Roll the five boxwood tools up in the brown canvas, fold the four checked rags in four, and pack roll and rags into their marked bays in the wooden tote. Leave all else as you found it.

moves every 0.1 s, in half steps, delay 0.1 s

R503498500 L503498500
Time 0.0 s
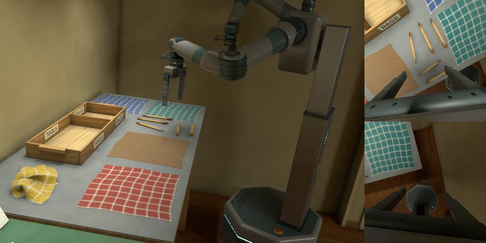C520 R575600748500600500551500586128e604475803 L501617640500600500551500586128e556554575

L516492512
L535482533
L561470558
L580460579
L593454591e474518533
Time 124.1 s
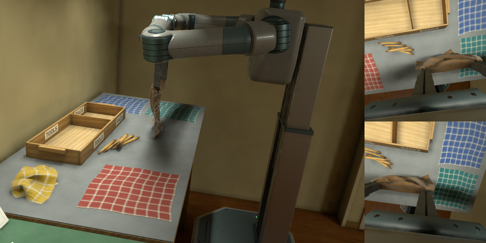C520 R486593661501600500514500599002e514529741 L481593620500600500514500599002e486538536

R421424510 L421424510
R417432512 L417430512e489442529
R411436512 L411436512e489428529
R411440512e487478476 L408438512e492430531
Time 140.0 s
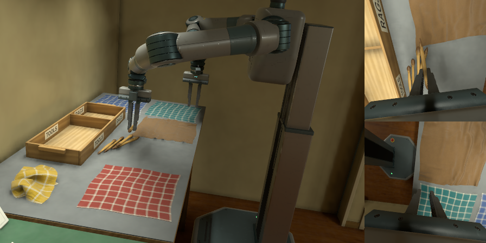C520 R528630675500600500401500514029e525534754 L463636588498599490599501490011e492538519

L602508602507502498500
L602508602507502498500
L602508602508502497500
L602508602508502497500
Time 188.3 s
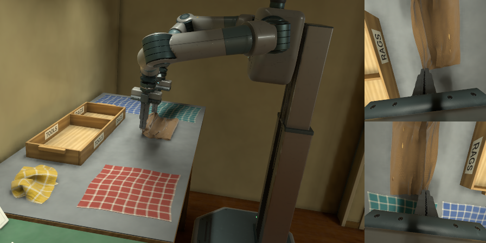C520 R479640669493600501401493513002e512531737 L471640609493600501599507486002e488540530

R554452496503500517500 L554454496502500518500e502478483
R558460497503500517500 L559460496502500518500e502486486
R562468496503500520500 L562468496503500520500
R566476497502500521500 L565476496503500520500
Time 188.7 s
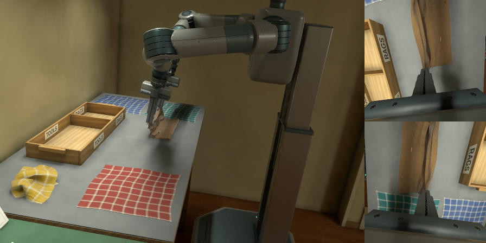C520 R486634668486599502402485513002e514527740 L477634608486599502598515487002e488536527

R569484497503500523500 L568484495502500521500
R571492495503500523500 L569494494502500524500
R569502494503500525500 L571502495503500525500
R566512494504500528500 L568512495504500528500
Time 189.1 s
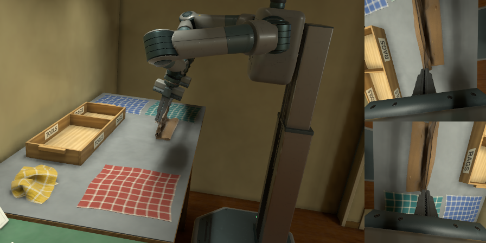C520 R497630668473596504405473513002e515529742 L488630607473596503595527487002e489538527

R564522494505500530500 L564522497505500530500
R561532494504500531500e495588468 L561532497504500531500
R555540494504502531500 L555540497504500531500
R549546495504500531500 L549546497505500532500e517592541
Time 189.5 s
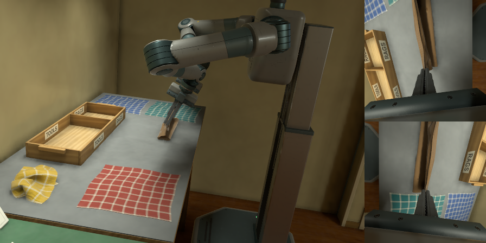C520 R506633667460591506410459512002e514540739 L497633607459591505590541487002e489548530

R544550497504500531500 L545550499506500531500
R537548496504500531500e525616471 L538548500505500530500
R532544498502500527500e538612483 L533544501503500525500
R524530498502500518500e534584494 L523530499
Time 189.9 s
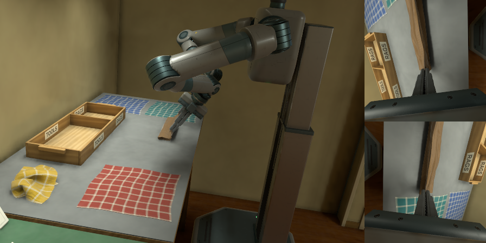C520 R513640666445584507417445511002e515556733 L504640606445583508583555489002e492562536

R514516500 L514516500502500510500
hold
hold
L501500499
